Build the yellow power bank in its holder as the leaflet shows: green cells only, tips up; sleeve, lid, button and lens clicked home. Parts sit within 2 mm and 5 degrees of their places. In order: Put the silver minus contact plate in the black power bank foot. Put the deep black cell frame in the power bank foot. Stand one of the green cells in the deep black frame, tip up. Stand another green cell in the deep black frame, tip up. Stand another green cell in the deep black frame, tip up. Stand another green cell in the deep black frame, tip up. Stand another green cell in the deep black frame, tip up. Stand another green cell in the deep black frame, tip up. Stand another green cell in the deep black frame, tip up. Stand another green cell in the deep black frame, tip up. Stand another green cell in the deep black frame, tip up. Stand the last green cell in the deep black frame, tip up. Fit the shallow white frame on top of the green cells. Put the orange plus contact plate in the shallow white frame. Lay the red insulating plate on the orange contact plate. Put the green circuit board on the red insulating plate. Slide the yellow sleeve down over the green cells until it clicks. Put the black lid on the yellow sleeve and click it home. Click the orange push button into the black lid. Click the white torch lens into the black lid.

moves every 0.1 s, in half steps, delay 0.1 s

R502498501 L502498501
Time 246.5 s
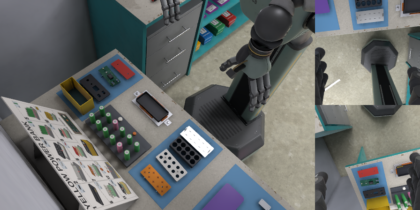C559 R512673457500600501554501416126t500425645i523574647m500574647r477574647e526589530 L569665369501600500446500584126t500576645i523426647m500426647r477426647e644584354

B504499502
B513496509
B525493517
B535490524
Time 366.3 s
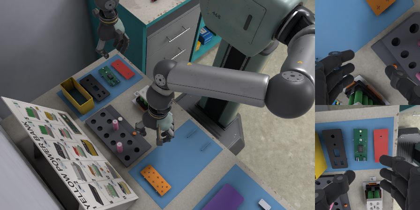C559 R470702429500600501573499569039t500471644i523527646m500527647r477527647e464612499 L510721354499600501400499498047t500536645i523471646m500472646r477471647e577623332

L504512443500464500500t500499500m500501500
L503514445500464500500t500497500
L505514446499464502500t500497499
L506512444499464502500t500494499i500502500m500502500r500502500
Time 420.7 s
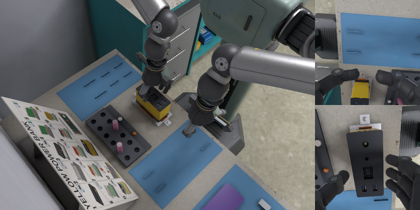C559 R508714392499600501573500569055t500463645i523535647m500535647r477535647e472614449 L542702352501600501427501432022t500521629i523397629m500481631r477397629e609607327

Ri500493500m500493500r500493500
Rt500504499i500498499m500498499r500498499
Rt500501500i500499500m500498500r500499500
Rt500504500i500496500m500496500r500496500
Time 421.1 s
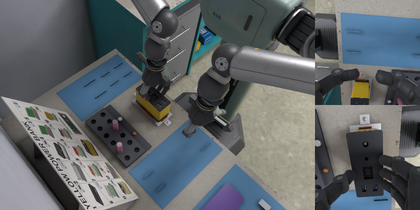C559 R508714392499600501573500569039t500471645i523527646m500527646r477527646e472614449 L542702352501600501427501432022t500521629i523397629m500481631r477397629e609607327

Rt500503500i500499500m500499500r500499500
Rt500507498i500497499m500497499r500497499
Rt500502500i500498500m500498500r500498500
Rt500502500i500499500r500499500
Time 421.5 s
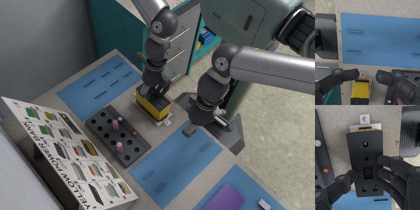C559 R508714392499600501573500569031t500476644i523524646m500524646r477524646e472614449 L542702352501600501427501432022t500521629i523397629m500481631r477397629e609607327

Rt500505499i500497500m500497500r500497500
Rt500499500i500501500m500501500r500501500
R501500503i500500501m500499500r500499500
R502502504t500498501m500500501
R504506505m500499500
R504508505i500499500
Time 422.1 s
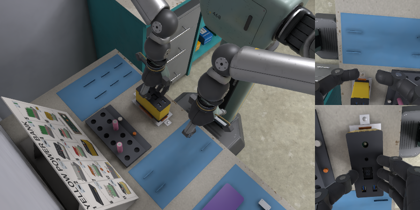C559 R508714392499600501573500569030t500476644i523524647m500523647r477523646e472614449 L542702352501600501427501432022t500521629i523397629m500481631r477397629e609607327

R502510504
R501512503
R501516503m500501500
hold
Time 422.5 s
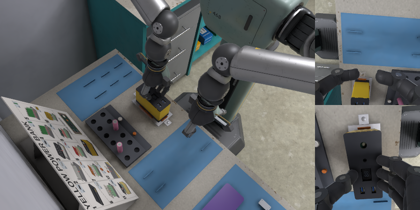C559 R508715393498600501573501569029t500475645i523523647m500522646r477523646e472615449 L543702352501600501427501432022t500521629i523397629m500481631r477397629e609607327

R502514501
hold
Rr500500501
R502512501t500497501i500502501m500504501r500503501 L497500501500502500500
R501498503t500494501i500505500m500507501r500506501 L485508505500514500500
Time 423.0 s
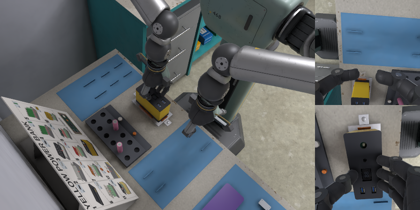C559 R508715393498600501573500569029t500475645i523523646m500523646r477523646e472615448 L542702352501600501427501432022t500521629i523397629m500481631r477397629e609607327

R498482503t500493501i500506500m500508501r500507501 L473518508500526500500
R483472518t500494500m500505500e496480528 L465522510500534500500
R467470536t500498500i500501500m500501500r500501500 L463522512500538500500
R452474555m500499499 L461522515499538502500
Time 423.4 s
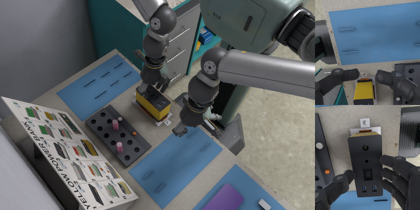C559 R505711395499600501573500569042t500470645i523529647m500530647r477529647e471613451 L536706353501600501414502448022t500521629i523397629m500481631r477397629e602608328

R438480565 L460524514499536502500
R431484569m500499500 L461524512500536500500
R429484568e480498592 L462526511500538500500
R429482571e488496590 L462526511499538502500
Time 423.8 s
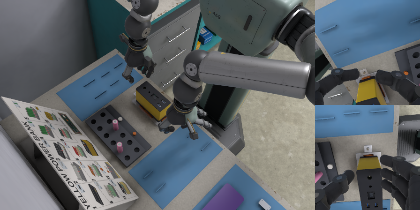C559 R492707408499600501573500569041t500470645i523528647m500528647r477529647e465612469 L527712356501600501403502475022t500521629i523397629m500481631r477397629e592610330

R432482570t500501500e501486587 L462524511499538502500
R435482565e505488580 L463524509499538502500
R443484558e503502569 L465524510502536501500
R453488546e500508550 L463524509502536501500
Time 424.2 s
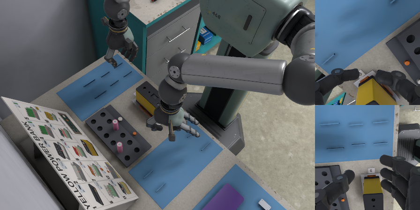C559 R475703425500600501572500569040t500470645i523528647m500528647r477529647e464610494 L517719358501600501400501507022t500521629i523397629m500481631r477397629e580613335

R466492533e500506533 L461524508499536502500
R485494516 L463526509499536502500
L465526510500538500500
L466524509501538503500
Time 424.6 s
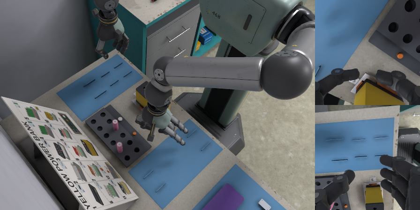C559 R470702429500600501573499569040t500470645i523528647m500528647r477529647e464611499 L509724360501600501405501532022t500521629i523397629m500481631r477397629e573615339

L466524509501536503500e461512530
L463524509500536500500
L462522511499536502500
L465522510501536503500
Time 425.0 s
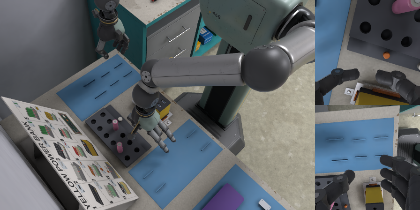C559 R470702429500600501573499569040t500470645i523528647m500528647r477529647e464611499 L499730362501600501420501560022t500521629i523397629m500481631r477397629e563618347

L470522506500532500500e469528522
L477516506500524500500e477528513
L485512505499518502500e485522509
L493506503499510502500
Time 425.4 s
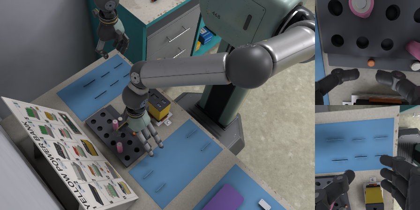C559 R470702429500600501573499569040t500470645i523528647m500528647r477529647e465611499 L493734363501600500434500575022t500521629i523397629m500481631r477397629e558623350

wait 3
L503498499
hold
R506498499
hold
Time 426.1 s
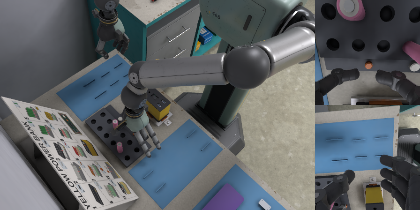C559 R470702429500600501573499569040t500470645i523528647m500528647r477529647e465611499 L493734363501600500435500576022t500521629i523397629m500481631r477397629e558623350

hold
hold
Rt500498501i500504501m500502501r500503501
Rt500487503i500517502m500513503r500521503
Rt500474504i500543500m500529503r500543500
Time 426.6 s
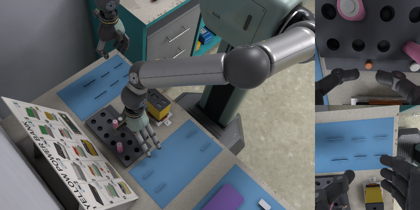C559 R470702429500600501573499569041t500470645i523529647m500529647r477529647e465611498 L493734363501600500435500576022t500521629i523397629m500481631r477397629e558623350

Rt500463501i500565485m500539500r500561486
Rt500466497i500555481m500533496r500552480
Rt500477496i500532483m500519496
Rt500486496i500514490r500515490
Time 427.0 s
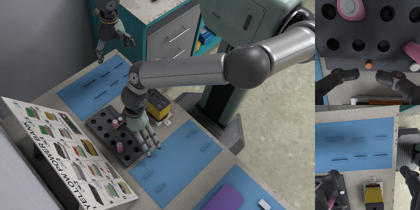C559 R470702429500600501573499569117t500434648i523594636m500569648r477593637e465611498 L493734363501600500435500576022t500521629i523397629m500481631r477397629e558623350

Rr500507495
hold
Rt500498499 L503504499
L503512499502500501500
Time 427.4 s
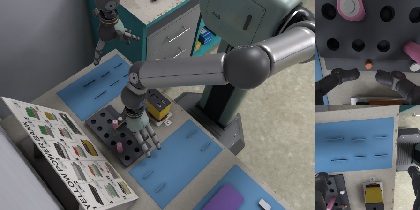C559 R470702429500600501573499569126t500425645i523603629m500573647r477602629e465611498 L493734363501600500435500576022t500521629i523397629m500481631r477397629e557624350

L503520499
L503520499
L503514499
L503506499
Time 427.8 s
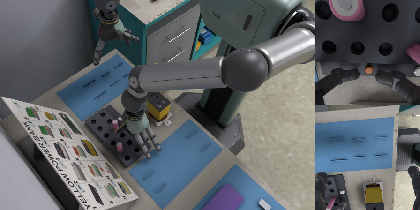C559 R470702429500600501573499569126t500425645i523603629m500573647r477601630e465611498 L493738363501600501435500576022t500521629i523397629m500481631r477397629e557626350

hold
hold
Lt500497500m500504500
Lt500495500m500505500
Lm500505500
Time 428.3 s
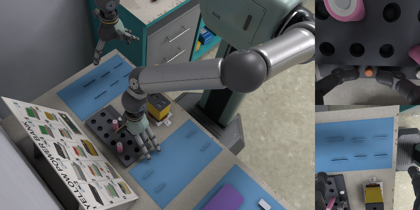C559 R470702429500600501573499569126t500425645i523603629m500573647r477601630e465611498 L493739363500600501435500576021t500520629i523397629m500481631r477397629e557627350

Lt500496500m500505500
Lt500497500m500505500
Lt500497500m500505500
Lt500496500m500505500
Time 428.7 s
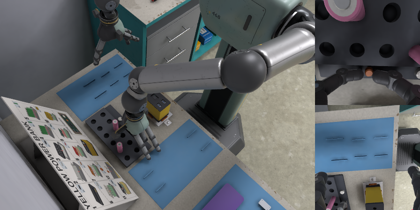C559 R470702429500600501573499569126t500425645i523603629m500573647r477601630e465611498 L493739363500600501435500576010t500516629i523397629m500488631r477397629e557627350

Lt500501500m500503500
Lt500499499i500502502m500503498r500502502
Lt500499498i500505504r500506505
Rt500504500m500497500 L502492501t500497499i500506505m500504498
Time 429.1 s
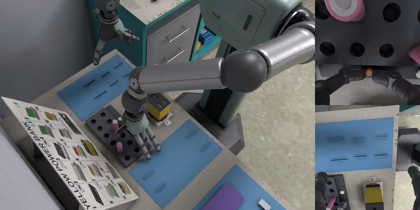C559 R470702429500600501573499569126t500425645i523603629m500573647r477601630e465611498 L493739363500600501435500576007t500515629i523399630m500491631r477399631e557627350

Rt500507500m500494500 L503478502t500497499i500506505r500506505
Rt500510500m500491500 L506462506500494500500i500505504r500506504
Rt500510500m500490500 L507452514500480500500i500506504
Rt500509499m500490499 L512444522500470500500r500504502
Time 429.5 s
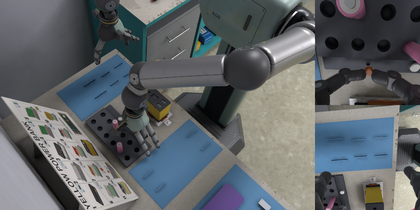C559 R470702429500600501573499569112t500434645i523603629m500564647r477601630e465611498 L493732365500600501430500571007t500515629i523406636m500490631r477407637e559622350

Rt500508499m500490499 L514440526500464500500
Rt500506500m500490500 L513440528500464500500
Rt500506500m500490500 L512440529500462500500
Rt500507500m500495500 L515446532500462500500
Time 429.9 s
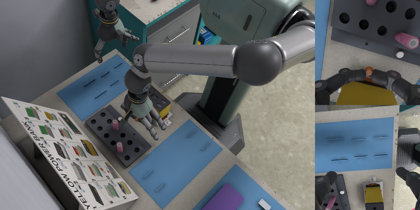C559 R470702429500600501573499569094t500441645i523603629m500553647r477601630e465611498 L495721370500600501415499552007t500515629i523409637m500490631r477409637e561618349

Rt500508500m500495500 L519454537500464500500
Rt500504500m500499500 L521464545500464500500
Rt500499500i500498502m500493500r500499500 L522476550501462498500
Ri500499500m500499500r500501499 L524486554501462498500
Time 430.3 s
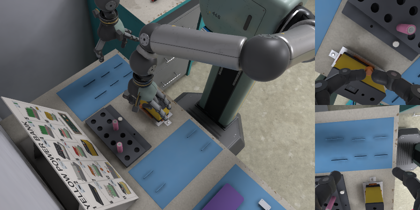C559 R470702429500600501573499569082t500447645i523603629m500547647r477601631e465611498 L500712381500600501402500522007t500515629i523409637m500490631r477409637e563613349

Rt500502500 L525496560500464500500
Ri500501499m500501500 L525506557500466500500
Rt500505500i500501499m500495500r500502498 L523514549500468500500
Rt500502500i500504497m500501500r500502498 L519518537501472498500
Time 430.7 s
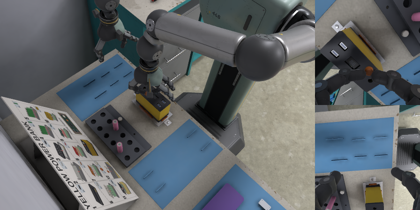C559 R470702429500600501573499569080t500448645i523599632m500546647r477600631e465611498 L504712391500600500400500498007t500515629i523409637m500490631r477409637e562615350

Rt500502500m500499500 L512520525502478501500
Rt500502500m500503500r500504496 L509516515502486501500
hold
Rt500502500
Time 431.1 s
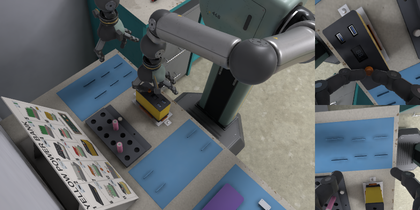C559 R470702429500600501573499569077t500450645i523602630m500545647r477600632e465611498 L506716396500600501401500484007t500515629i523409637m500490631r477409637e560619350

hold
hold
L503502499501500498500
L502504501501498496500
L502504501
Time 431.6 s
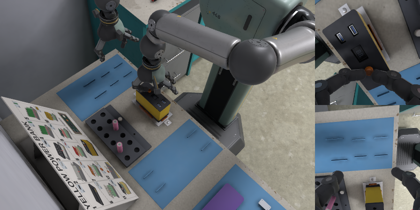C559 R470702429500600501573499569077t500451645i523603629m500546647r477600632e465611498 L506717396502600501401502483007t500515629i523409637m500490631r477409637e559619351

hold
L504504501
L504504501
L503502499
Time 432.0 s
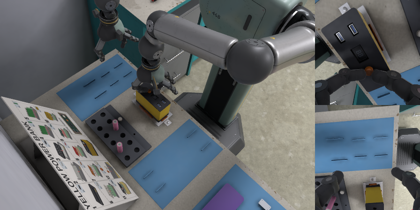C559 R470702429500600501573499569077t500451645i523603629m500546647r477600632e465611498 L506718397502600501401503483007t500515629i523409637m500490631r477409637e558620351

L503500499
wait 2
L503502499t500497498i500501501m500505497r500501501
L503506499t500496497i500504503m500506496r500503502
L503508499i500506504m500507496r500504503
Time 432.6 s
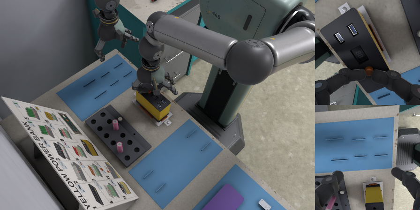C559 R470702429500600501573499569077t500451645i523603629m500546647r477600632e465611498 L506718397502600501401502483007t500515629i523409638m500490631r477409638e558620351

L503510499t500496498i500507504m500507497r500506503
Li500507504r500506504
Li500507503r500506503
L503502499i500506503r500505503
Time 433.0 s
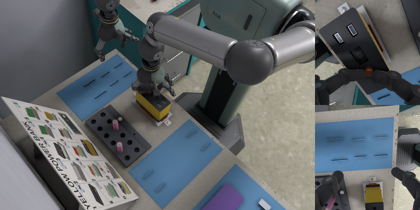C559 R471702429500600501573499569077t500451645i523603629m500546647r477600632e465611498 L506719397502600501401502483007t500515628i523417643m500490630r477415641e558621351

L504498501r500506503
L503496499
L503496499
hold
